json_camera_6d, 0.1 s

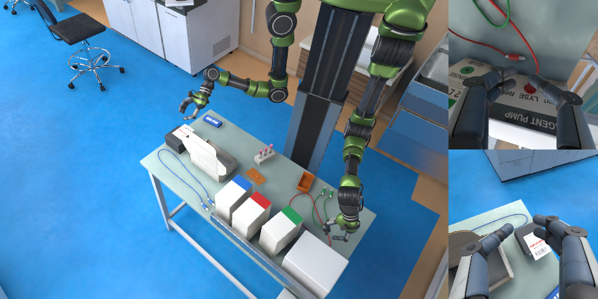R -200 -177 1530, -73 56 38, -39 -81 44, 30, tips 0 -24 145, 12 23 146, -12 23 146. L 462 365 1316, -29 62 73, 69 66 -29, 17, tips 0 17 144, 12 -17 145, -12 -18 145. Base. Camera 2206, 0 -64 -77
{"right": {"position": [-0.200, -0.177, 1.530], "rotation": [-0.557, -0.174, -0.812, -0.387, -0.811, 0.440], "gripper": 0.030, "thumb": [0.000, -0.024, 0.145], "index": [0.012, 0.023, 0.146], "middle": [-0.012, 0.023, 0.146]}, "left": {"position": [0.462, 0.365, 1.316], "rotation": [0.662, -0.418, 0.622, 0.691, 0.664, -0.288], "gripper": 0.017, "thumb": [0.000, 0.017, 0.144], "index": [0.012, -0.017, 0.145], "middle": [-0.012, -0.018, 0.145]}, "base": [0.000, 0.000, 0.000]}

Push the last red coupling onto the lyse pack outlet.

{"right": {"position": [-0.201, -0.176, 1.530], "rotation": [-0.558, -0.173, -0.812, -0.387, -0.811, 0.439], "gripper": 0.030, "thumb": [0.000, -0.024, 0.145], "index": [0.012, 0.023, 0.147], "middle": [-0.012, 0.023, 0.147]}, "left": {"position": [0.456, 0.363, 1.328], "rotation": [0.496, -0.507, 0.705, 0.820, 0.540, -0.189], "gripper": 0.023, "thumb": [0.000, 0.021, 0.146], "index": [0.012, -0.021, 0.147], "middle": [-0.012, -0.020, 0.147]}, "base": [0.000, 0.000, 0.000]}
